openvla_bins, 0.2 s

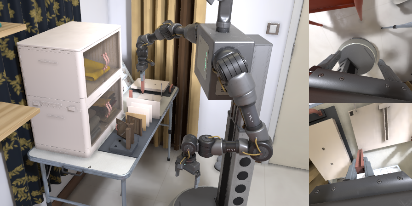R -87 -178 2314, -1 90 45, -31 42 -85, 19. L 158 377 1540, -2 89 45, -70 -33 63, 110. Base. Camera 1006, 2 -90 -44

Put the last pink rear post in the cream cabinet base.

128 131 130 128 128 128 1 128 128 128 128 128 128 255 128 128 128
